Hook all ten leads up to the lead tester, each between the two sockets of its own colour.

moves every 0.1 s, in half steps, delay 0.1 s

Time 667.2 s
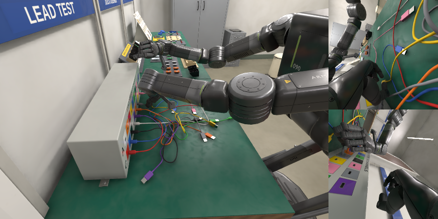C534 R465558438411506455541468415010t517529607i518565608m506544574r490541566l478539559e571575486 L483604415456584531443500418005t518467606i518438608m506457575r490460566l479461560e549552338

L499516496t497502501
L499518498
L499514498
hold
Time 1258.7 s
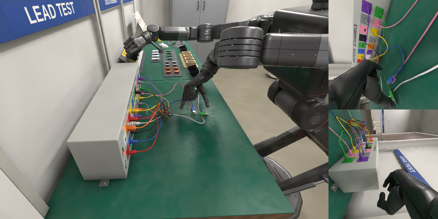C534 R449567466424557470508463408006t517532606i518562608m506543574r490540566l479539559e558549514 L529598403504581442600500506065t515509624i516400626m507457574r490460566l478461560e546529359

L501484510498510501500t500487500e499500504
Lt500489500i500504498e499506498
L502498499t500488500i500506499
L501500498t500487500i500511500
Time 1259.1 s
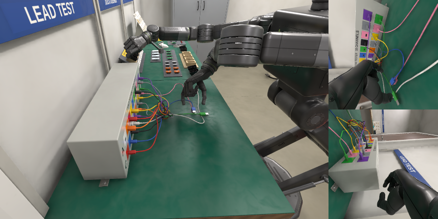C534 R449567466424557470508463408006t517532606i518562608m506543574r490540566l479539559e557549514 L529596405500581441600500500043t515492624i516411625m507457574r490460566l478461560e546529359

Lt500489500i500513500
L502502499t500491500i500512500e499510502
L502502499t500492500i500512500e499516496
L501502498t500498499i500505499e499516498
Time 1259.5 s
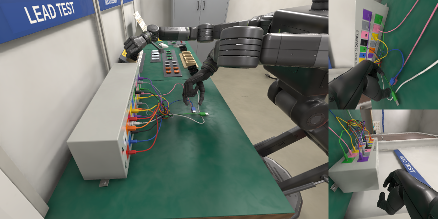C534 R449567466424557470508462408006t517532606i518562608m506543574r490540566l479539559e557549514 L529596405500581441600500500024t515479625i516424625m507457574r490460566l478461560e546529359

L501502498t502479494i503523494m500500498r500499498l501500498
Lt500498500i499503500m499500500r500499500l501500500
L502502499t500501501m500500501
L502502499t501489497i501510497m500500499r500500499l500500499
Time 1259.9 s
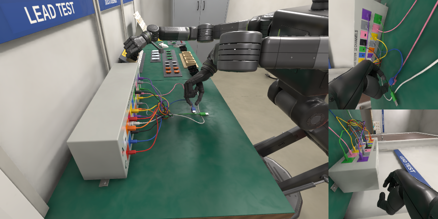C534 R449567466424557470508463408006t517532606i518562608m506543574r490540566l479539559e558549514 L529597405500581441600500500005t516468623i516439624m506457573r490459565l479461559e546531359

L501502498t499503501i499497501m500500501r500501500l500500501
L501502498t499505501i499495501l500500501
L501502498r500500501l500500501
hold
